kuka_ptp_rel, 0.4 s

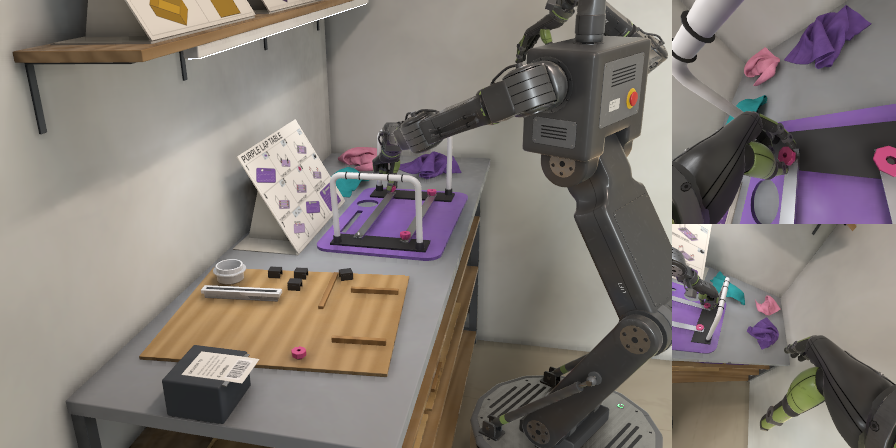R joints 51 79 -7 129 -94 103 -139, 352 -346 410, -1 0 -100, 100 -1 -1, 96, tips 15 -12 123, 21 106 124, 4 106 125, -13 107 122, -28 104 102. L joints 65 4 -79 42 62 -41 8, 643 -14 45, -1 0 -100, -84 55 0, 4, tips 0 -32 125, 29 -58 125, 7 -45 70, -10 -42 62, -21 -41 56. Torso joints 466. Base. Camera -748 1549 742, 68 -64 -36, -70 -71 -5

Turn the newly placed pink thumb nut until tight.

R: PTP_REL {A1 -0.14, A2 0.21, A3 0.24, A4 0.16, A5 0.21, A6 -0.08, A7 0.10}
L: PTP_REL {A1 0.00, A2 0.23, A3 -0.08, A4 0.52, A5 -0.24, A6 -0.07, A7 0.40}
L: GRIP(17.9)
L: SET_thumb({thumb_x 9.9, thumb_y 10.0, thumb_z -0.5})
L: SET_index({index_x -10.2, index_y -10.2, index_z 0.0})
